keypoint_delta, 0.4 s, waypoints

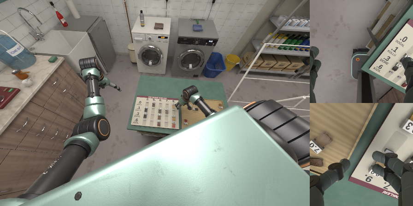R 218 757 407, -1 99 13, -91 4 -41, 34, tips 0 -27 146, 12 25 147, -12 25 146. L -313 578 407, 0 100 0, 91 0 41, 126, tips 0 75 145, 12 -74 147, -12 -74 147. Base. Head -24 60. Camera 829, 0 87 50, 100 0 0

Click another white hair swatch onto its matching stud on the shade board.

R589506512483503502517500449t500500500i500501500m500500500 L500500500 B500500500
